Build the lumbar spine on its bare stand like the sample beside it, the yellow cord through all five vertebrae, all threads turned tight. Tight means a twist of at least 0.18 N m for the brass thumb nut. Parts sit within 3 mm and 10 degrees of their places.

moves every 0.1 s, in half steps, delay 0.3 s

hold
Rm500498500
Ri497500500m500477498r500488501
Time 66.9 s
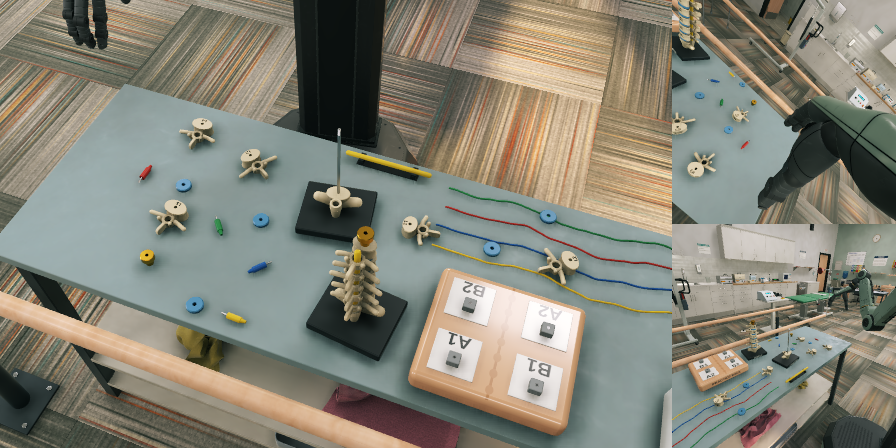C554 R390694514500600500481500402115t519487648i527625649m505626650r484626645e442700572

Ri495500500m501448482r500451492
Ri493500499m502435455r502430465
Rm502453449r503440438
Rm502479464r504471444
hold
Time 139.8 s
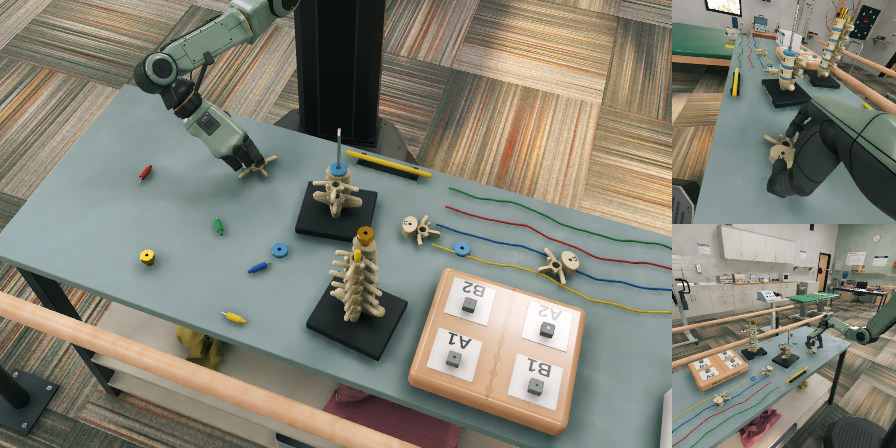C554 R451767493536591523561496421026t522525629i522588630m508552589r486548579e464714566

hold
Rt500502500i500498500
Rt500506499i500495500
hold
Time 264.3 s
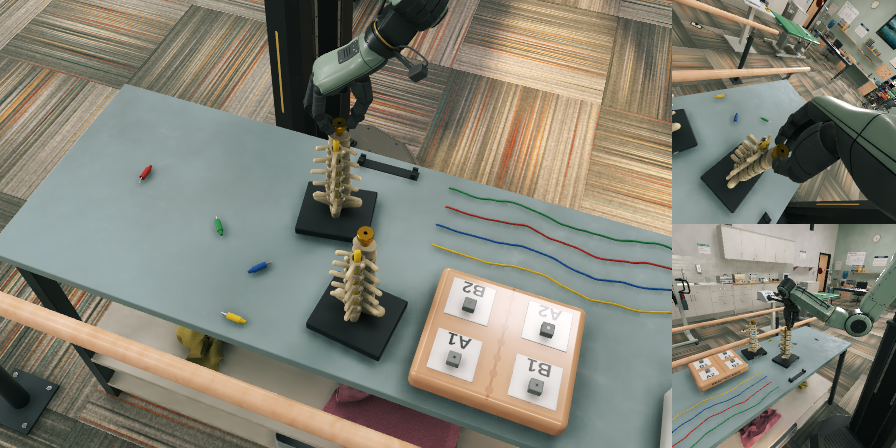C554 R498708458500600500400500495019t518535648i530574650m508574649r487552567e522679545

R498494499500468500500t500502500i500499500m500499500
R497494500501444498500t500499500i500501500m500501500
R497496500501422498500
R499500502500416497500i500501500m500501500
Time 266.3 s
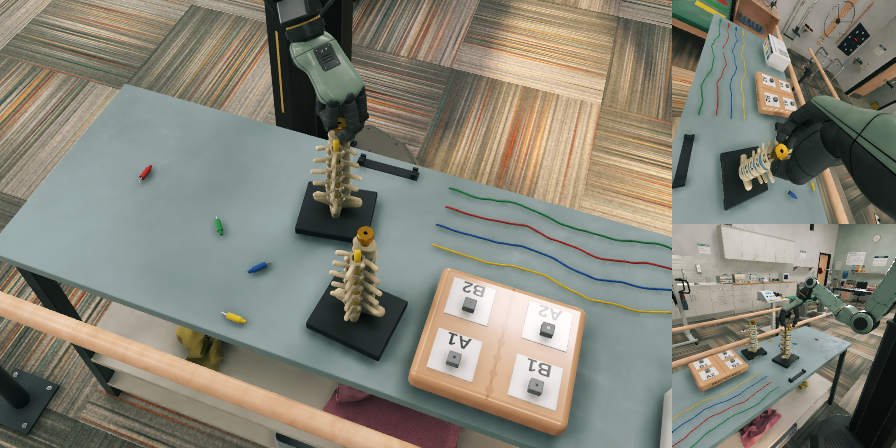C554 R498707458499600500564501423031t519531649i530581650m508581649r487548579e506681552

R502502501501470498500
R502500501
hold
hold
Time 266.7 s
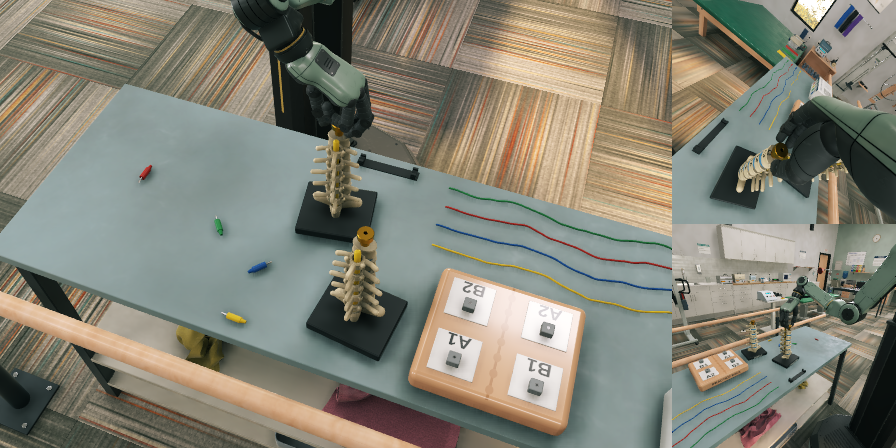C554 R498708458500600500595500468031t519531649i530581650m508581649r487548579e500674539

Rt500502500i500498500m500498500
Rt500505500i500495500m500496500
Rm500496500
Rt500504500i500495500m500496500
Rt500504500i501500500m500496500
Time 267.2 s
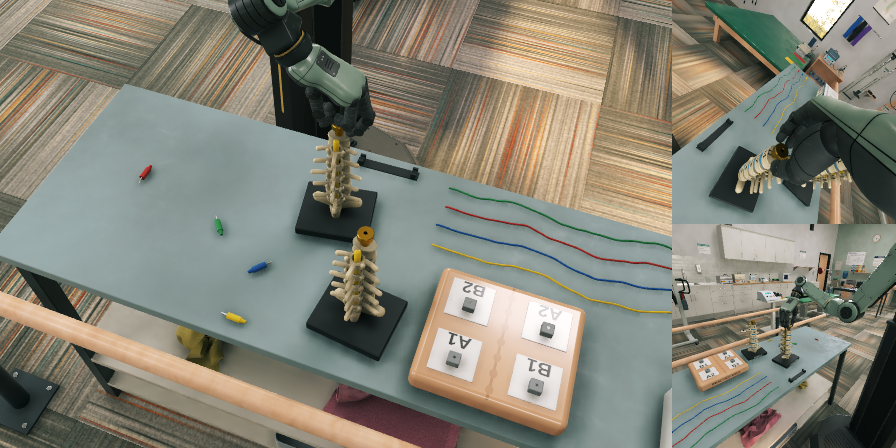C554 R498708458500600500596500473031t519531649i530581650m508581649r487548579e500674537

Rt500501500i500501500m500496500
Rt500499500m500496500
Rt501503499i500497499m500500499
Rt501507498i500495499m500498499r500500498
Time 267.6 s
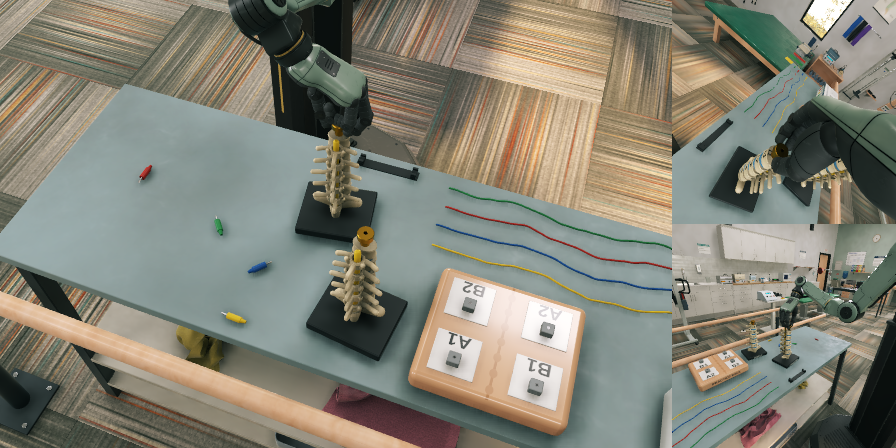C554 R498708458500600500596500472021t519535649i531577650m508576650r487548579e500674537

Rt501506499r500500496
R500500500500504500500t501506499
R500500500500518500500t501507499i499496499m500497499r500500496
R500502500500538500500r500500497
R502502501500562500500t501508498r500500497
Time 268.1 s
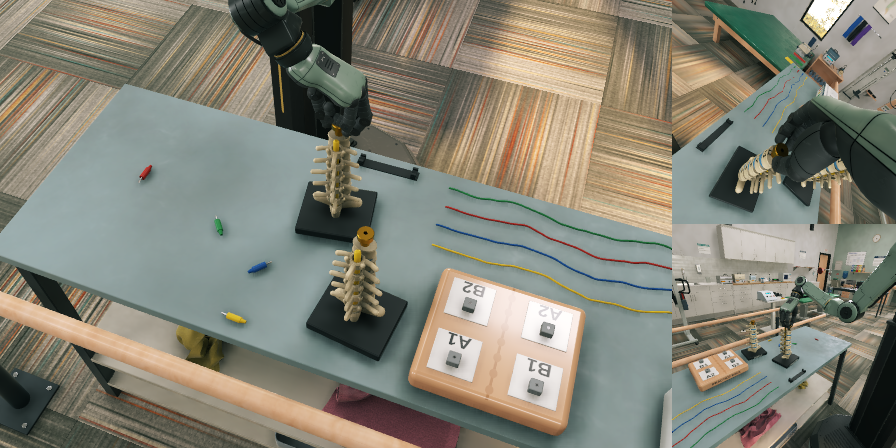C554 R498708458500600500596500472020t519536648i531576650m508574650r487548577e500674537

R502502501499580502500t501509498i499495499m500497499r500501497
R502502501499586502500t501510497m500496498r500501497
R502502501499584502500t502510497i499494498r500501497
R500502500500578500500r500501497
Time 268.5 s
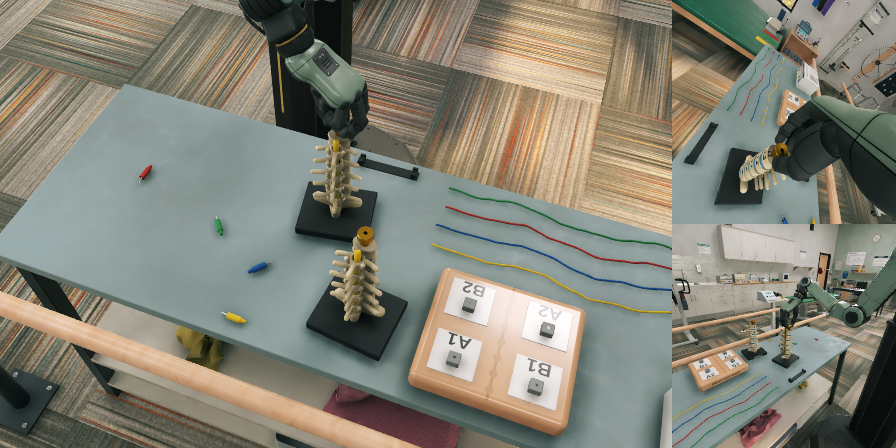C554 R498708458500600501580500440019t519537649i531576650m508574649r487548573e503677544

R501502498500574500500
R501502498499572502500r500501498
R500500500499570502500
R501500498499568502500
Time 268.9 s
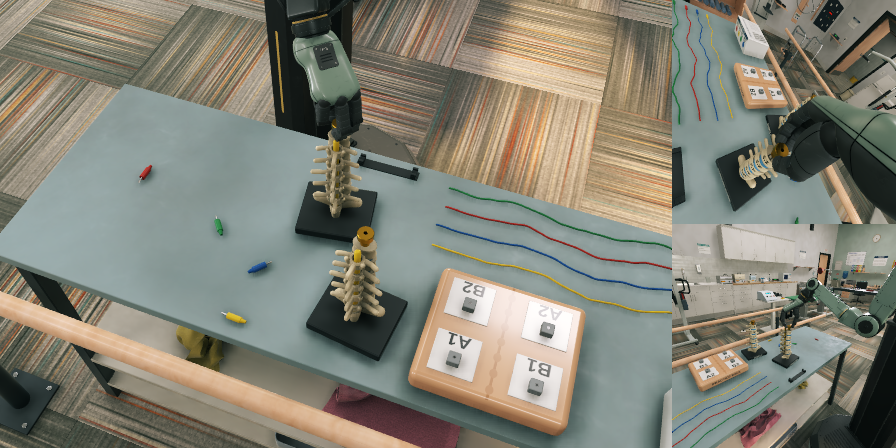C554 R498708458501600501530501405018t519537648i531576650m508574649r487550569e510683558

R501500498500568503500
R501500498500568503500
R500500497499568502500
R500500497500568500500
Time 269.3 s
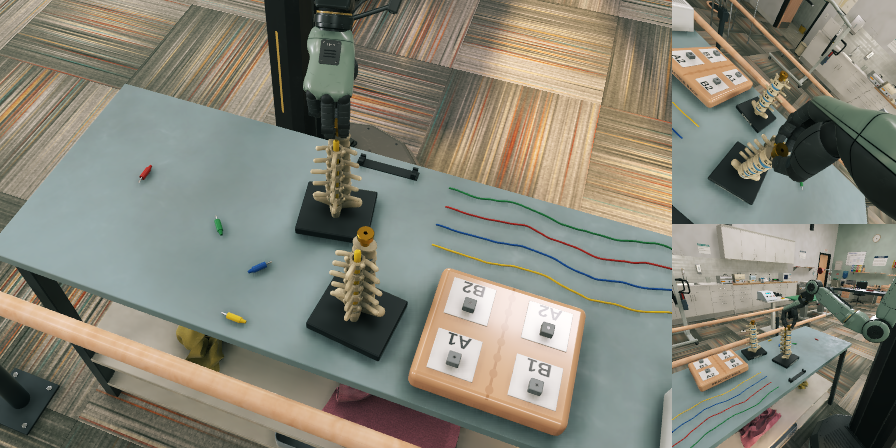C554 R498708458501600501478501403018t519537648i531575649m508573649r487551567e516685565

R500500497502570501500
R500500497502574501500t502512497i499495499m500497499r500501500
R500500497502578501500
R500500497502582501500
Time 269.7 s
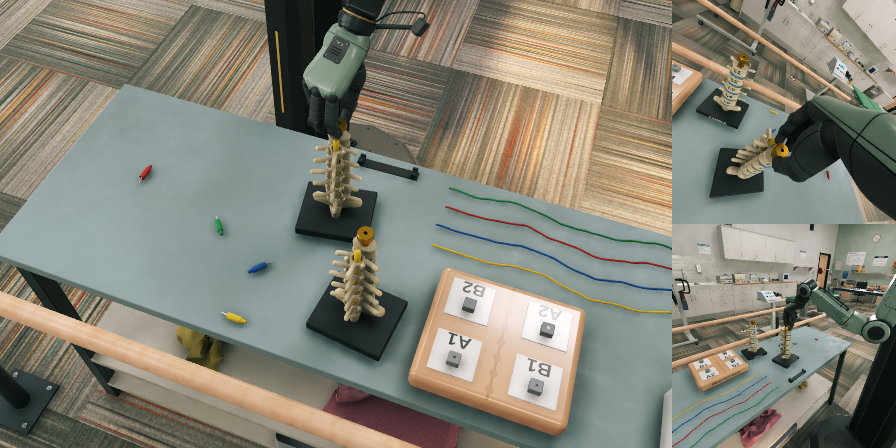C554 R498708458501600500432501427019t519536648i531575649m508573649r487551567e518684564

R498500499502584501500
R498500499502558501500
R497500498502524501500
hold
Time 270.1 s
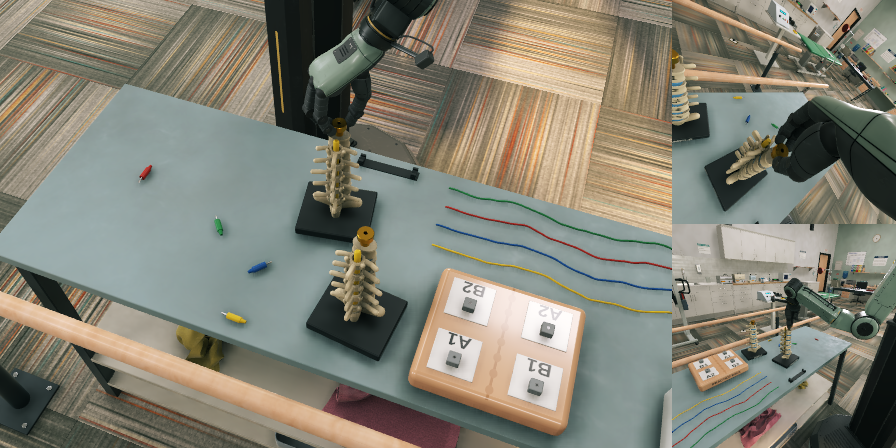C554 R498708458500600500402500478018t518536648i531575650m508573649r487551567e521681552

Rt505512497
hold
Rt504510498i499496499m500498500
R497498498501488498500t501504499i500498500m500499500
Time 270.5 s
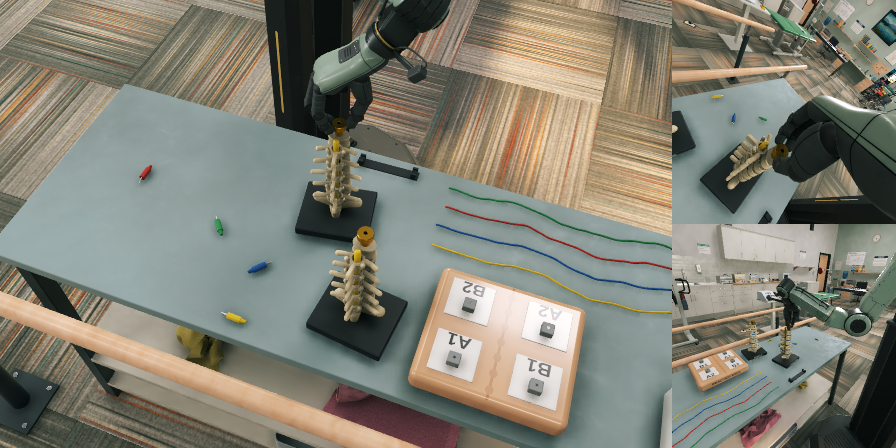C554 R498708458499600500400499497018t518536648i531575650m508573649r487551567e522679545

R498494499501474498500t499500500i500501500m500501500
R498496499501450498500t499500500
R498498499501426498500t499500500i500501500m500501500
R499500502500418500500t500500499i500502500m500501500
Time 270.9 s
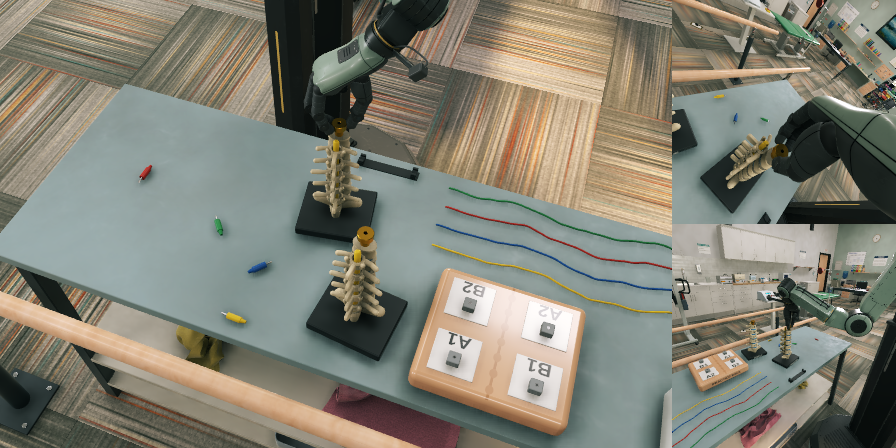C554 R498708458500600500400500491020t519535649i531575650m508573649r487551567e522679546

R500500503500418500500t499499499i500503500m500503500
R499500502500422500500t499497499i500504500m500505500
R498500499498426499500m500504500
R500500500498428499500t501498500i500502500m500503500r500498504
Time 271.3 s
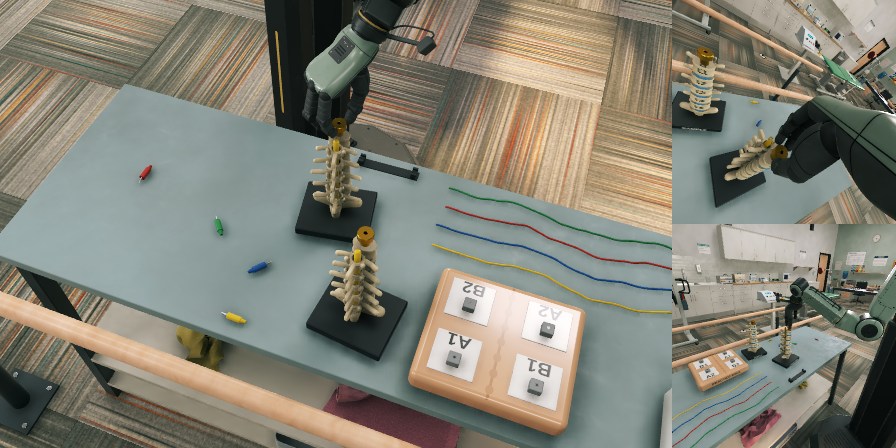C554 R498707458500600501419500442024t519533649i531576650m508575649r487552567e520683557

R502500501498430499500i500502500m500502500r500499506
R502500501498430499500r500499506
R499500502501430498500r500499507
R498500499501430498500r500499506
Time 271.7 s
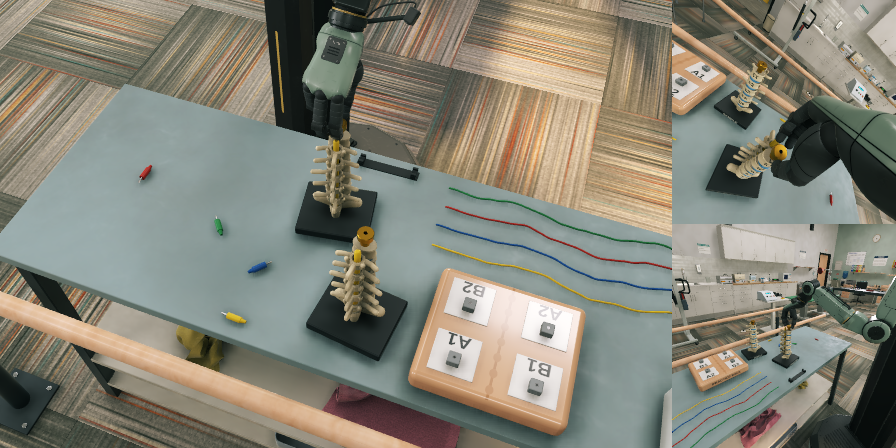C554 R498707458499600501462500407030t518530648i531580650m508580649r487550570e517685565

R498500499501428498500m500501500r500499505
R500502500501426498500
R500500500500424497500
R500500500500420497500
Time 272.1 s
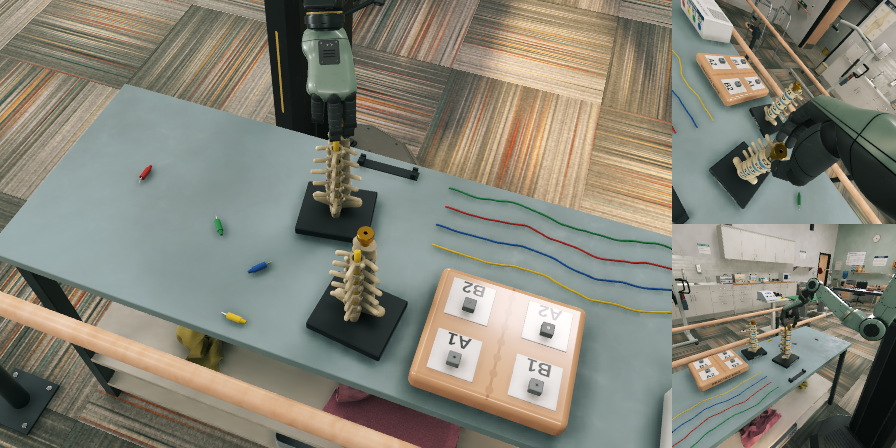C554 R498707458499600501514501401032t519530648i531581650m508581649r487549578e514684563

R500500500501414498500
R500498500501410498500
R498498499501422498500
R498502499501444498500
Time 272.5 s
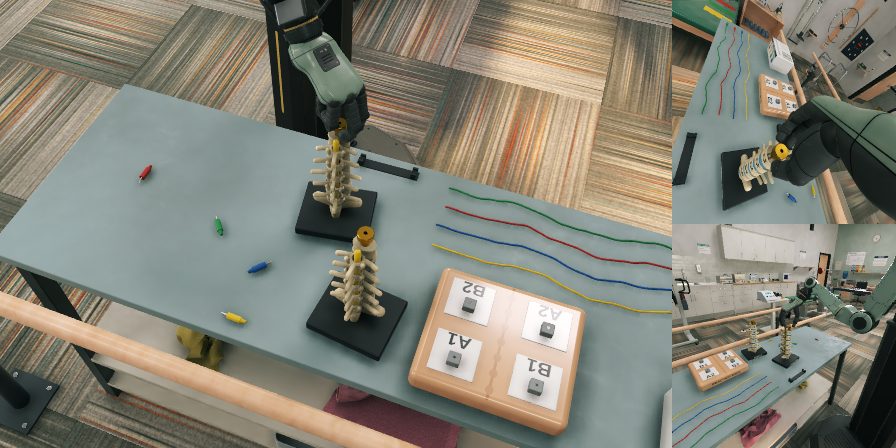C554 R498708458499600500568500426032t519530648i531581650m508582649r487549579e507681553

R502502501503466500500
hold
R502498501500498500500
hold
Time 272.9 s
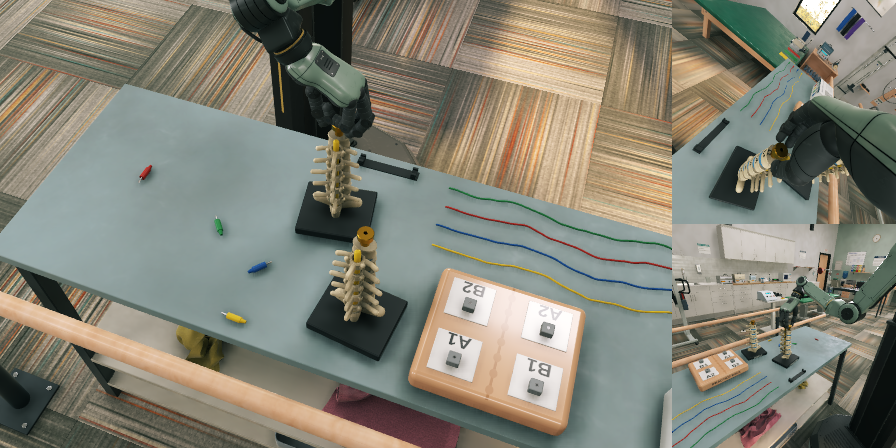C554 R498708458500600500595500469032t519530648i531581650m508582649r487549579e500675539

hold
Rt501502500i500497500m500497500
Rt501503500i500495500m500496500
Rm500496500
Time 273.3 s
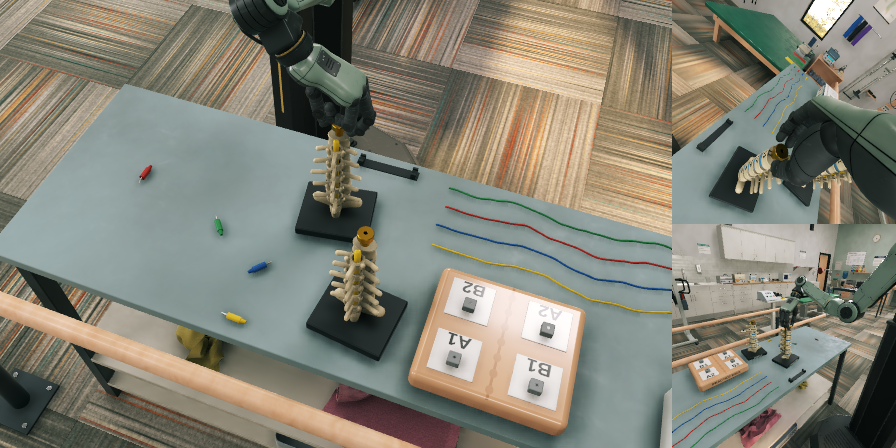C554 R498708458500600500596500472032t519530648i531581650m508582649r487549579e500674537

R499500502t500503500i500495500m500496500
Ri500495500m500496500
Rt500502500i500495500m500496500
Rt500503501i500501500m500501500
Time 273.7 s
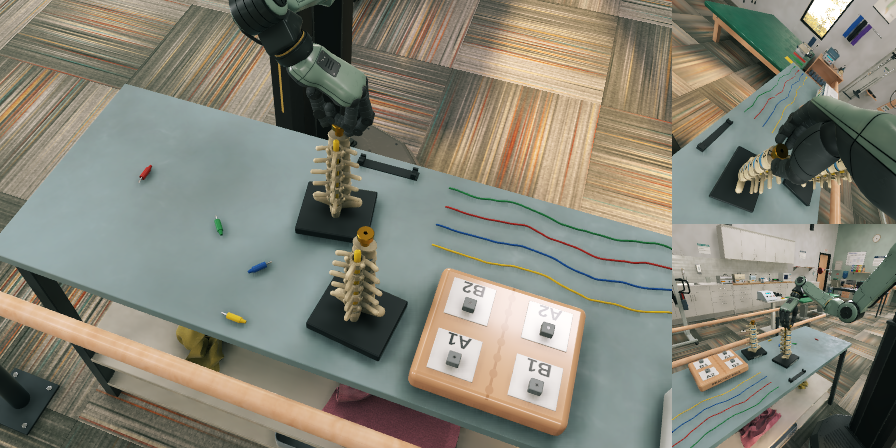C554 R498708458500600500596500472025t519533648i531577650m508578649r487549579e500674537

Rt500500501i500501500
Rt500502499i499496499m500498499
Rt501506498i499493498m500494498r500500497
Rt501510497i499492498m500493498
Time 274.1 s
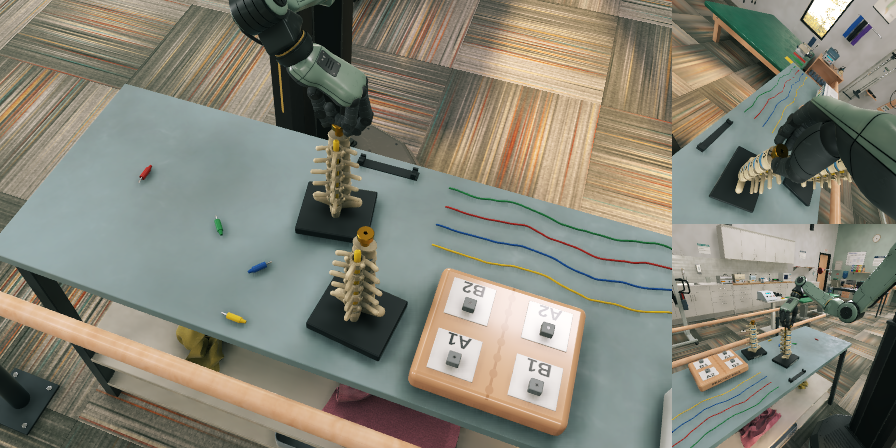C554 R498708458500600500596500472022t519535649i531575650m508576650r487549579e500674537

Rr500500496
R498500499500508500500r500500497
R498502499500522500500r500500497
R499502502500544500500r500500497
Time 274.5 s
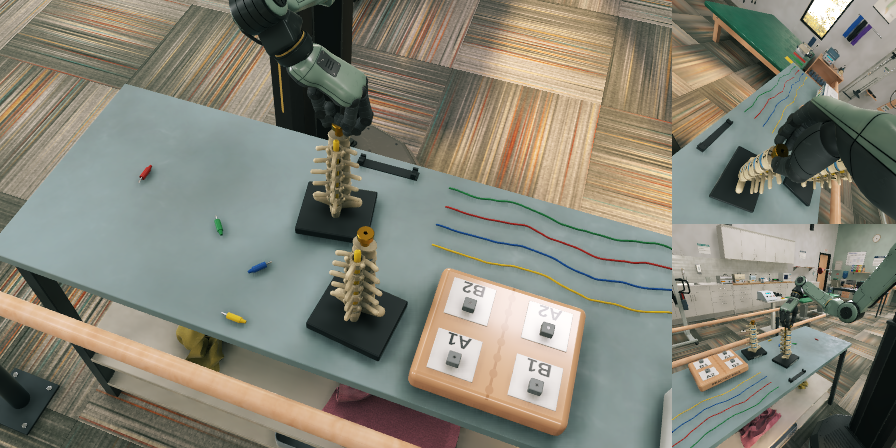C554 R498708458500600500596500472019t520536648i531573650m508575649r487549577e500674537

R500502500499570502500r500500497
R500502500499584502500r500501497
R500502500500586500500r500501497
R498502499500582500500
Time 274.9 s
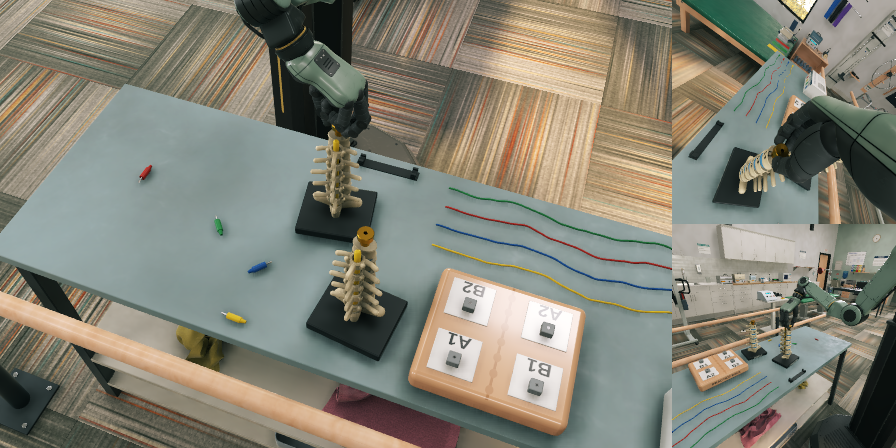C554 R498708458500600501586500449019t519536648i531573650m509575649r487549573e502676542

R500502500499578502500r500501497
R500502500499576502500
R500502500499572502500
R500502500499568502500r499501499
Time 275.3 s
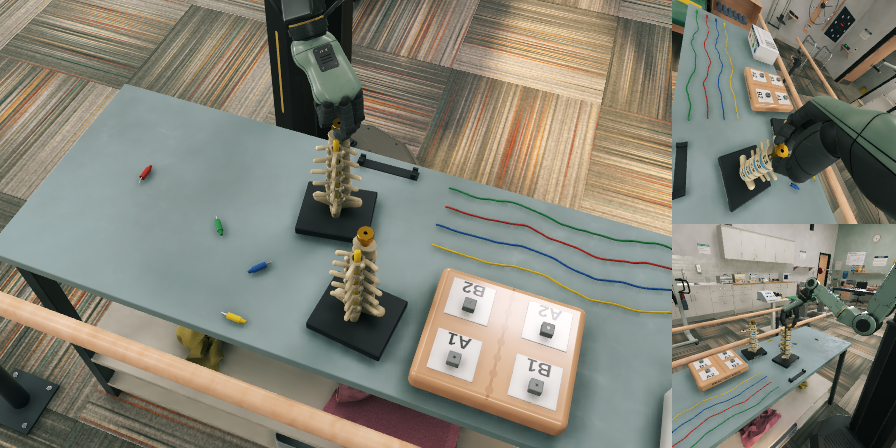C554 R498708458501600501540501408019t519536648i531573650m509575649r487550570e509682556

R498502499500568503500
R498502499500568503500
R500502500499566502500
R500502500500568500500
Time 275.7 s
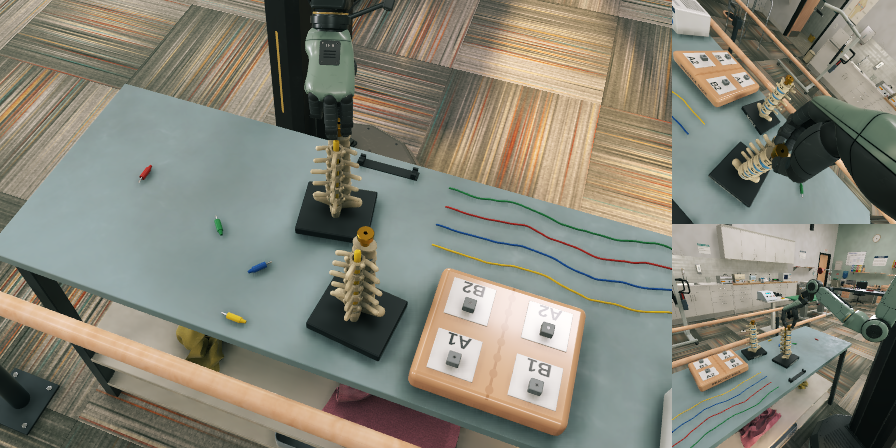C554 R498708458501600501487501401019t519536648i531573650m509575649r486551567e515684565

R498502499502570501500
R498502499502572501500
R500502500502576501500
R500502500502578501500
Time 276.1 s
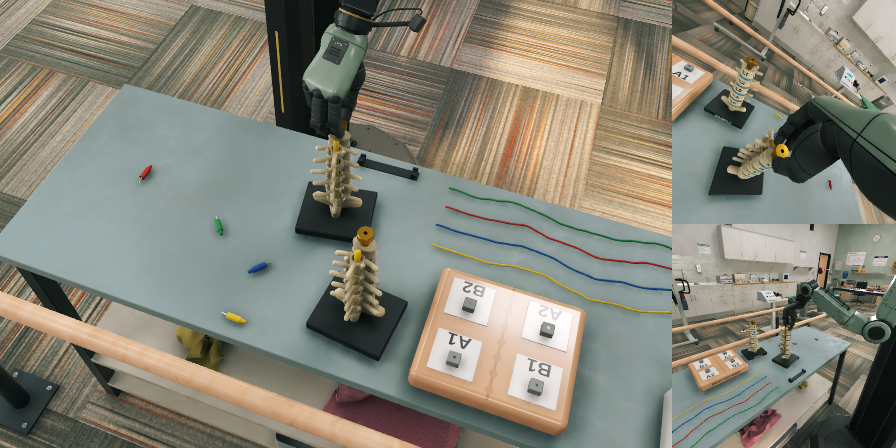C554 R498708458500600500439500421019t519535648i531572650m509574649r486551567e518685564

R498502499500582500500
R498500499500578500500t503510498
R500500500502548501500
hold
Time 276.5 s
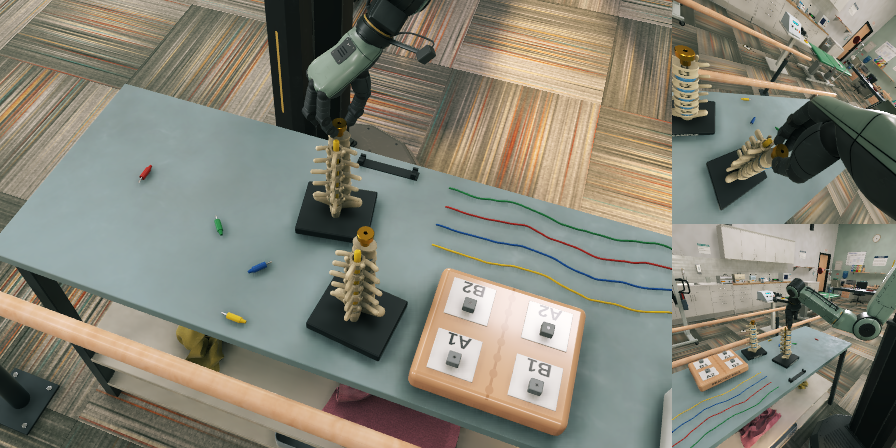C554 R498708458500600500405500468019t519535648i531572650m509574649r486551567e521682554

hold
R499500502500496500500
R498498499500486500500t501505499i499498499m500498499
R498496499501470498500t499500500i500499500m500501500
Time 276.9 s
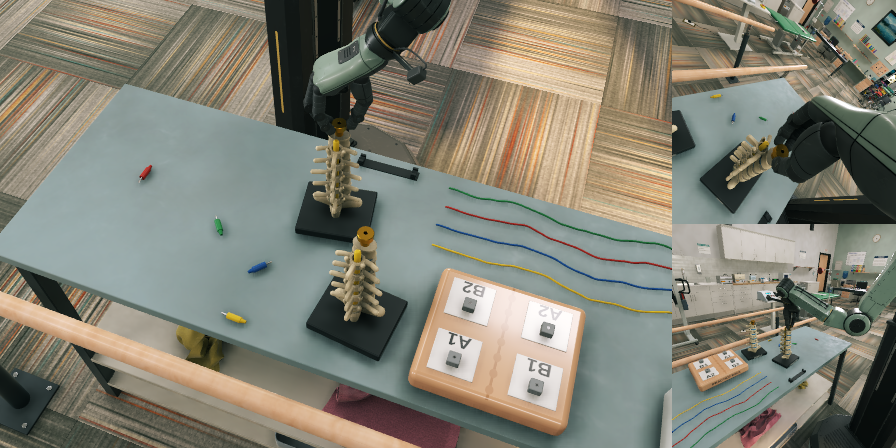C554 R498708458499600500400499497019t519535648i531572650m508574649r486551567e522679544

R500496500501446498500t499500500i500501500
R499498502500426500500t499500500m500501500
R499498502498418499500t499500500i500501500m500501500
R500498503498420499500t499499499i500502500m500502500
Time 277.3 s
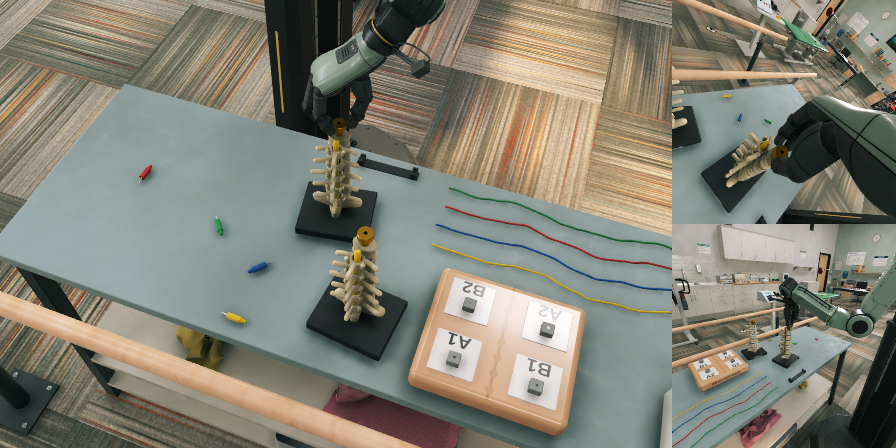C554 R498708458500600501402500480021t520534649i531573650m509575649r486551567e522680547

R499500502498424499500t500496499i500504499m500504500
R500500500498428499500i500504499m500504500
R500500500498432499500t500499500i500503500r500500501
R500500500498432499500i500504500m500502500r500498506
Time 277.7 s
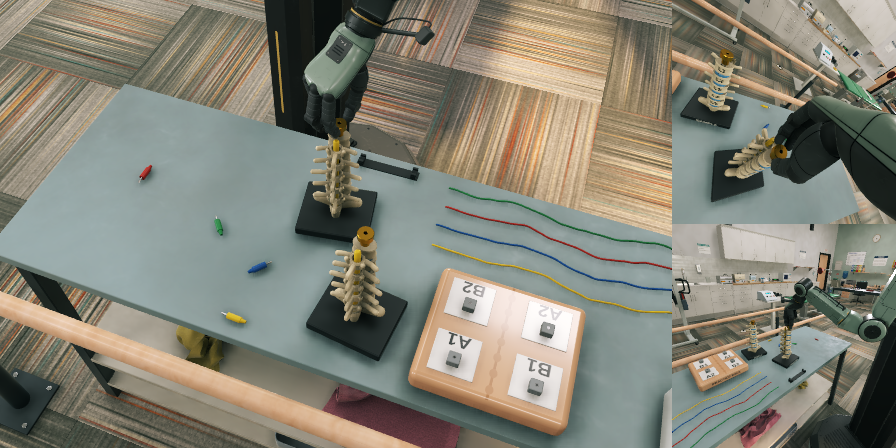C554 R498707458500600501430501428024t519533648i531575650m509576649r486551567e519684560

R500500500498432499500i500503501r501497508
R500500500498434499500m500501500r501497508
R500500500500432497500i499501500r501499506
R500500500501428498500t500500501r500500504
